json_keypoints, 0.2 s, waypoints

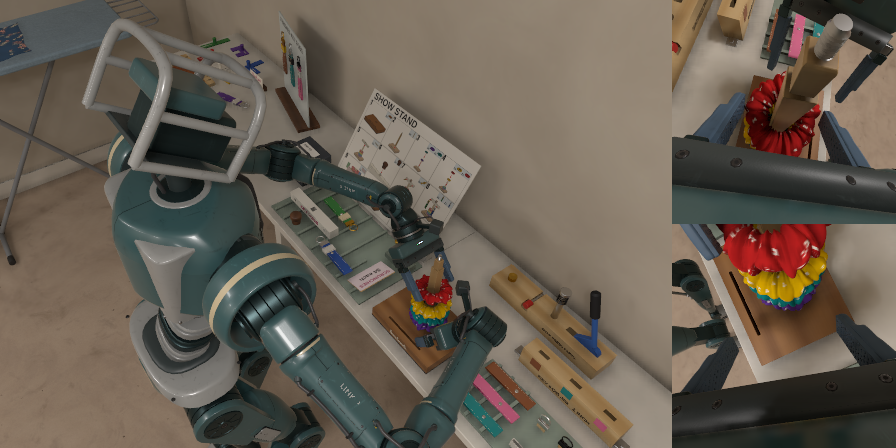R 421 -303 876, 13 50 -85, 97 -26 0, 110. L 456 -221 932, 0 -71 -71, -100 1 -1, 83. Base. Camera -159 -713 1932, 40 56 -72, 81 -58 -1
{"right": {"points": [405.1, -363.9, 978.4, 358.1, -286.7, 876.1, 483.8, -320.1, 875.8]}, "left": {"points": [455.7, -136.2, 1016.8, 404.0, -220.7, 931.6, 507.4, -221.5, 932.3]}, "base": [0.0, 0.0, 0.000]}

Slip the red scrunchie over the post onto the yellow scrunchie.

{"left": {"points": [455.3, -136.0, 1006.3, 403.8, -220.4, 921.0, 506.8, -221.2, 921.8]}}
